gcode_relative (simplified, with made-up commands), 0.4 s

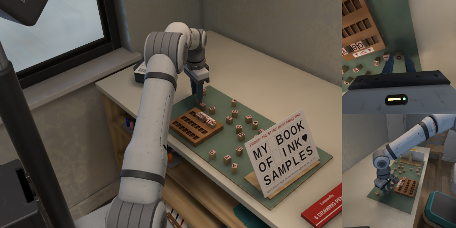R 535 486 58, 0 0 -100, 9 100 0, 30. Camera -80 -481 876, 36 70 -62, 86 -51 -8

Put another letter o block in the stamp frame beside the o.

G91 G1 X2.7 Y-1.4 Z-15.8 A0.0 B0.0 C-0.1 S26.9
